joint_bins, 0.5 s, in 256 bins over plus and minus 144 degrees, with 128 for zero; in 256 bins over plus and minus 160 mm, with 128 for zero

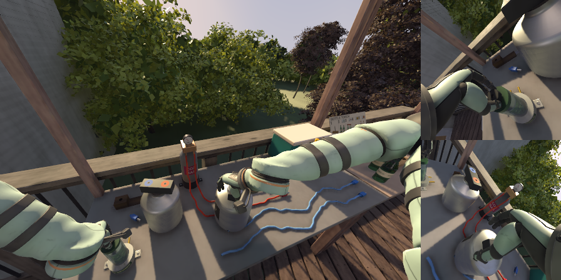R joints 102 75 -98 142 -143 67 -117, 379 -143 272, 0 0 -100, 93 36 0, 63, tips 12 1 104, 20 77 105, 5 77 106. L joints 116 51 -145 135 -164 73 -46, 384 246 150, 0 0 -100, -88 -47 0, 20, tips 11 -23 104, 18 -56 105, 1 -54 104. Torso joints 314. Base. Camera 113 -21 666, 83 -19 -53, -21 -98 1

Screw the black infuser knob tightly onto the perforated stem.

128 128 128 128 128 128 128 200 128 128 128 128 128 128 128 128 128 128 128 128 128 128 128 128 85 129 149 135 128 116 131 125 116 132 128 128 128 128
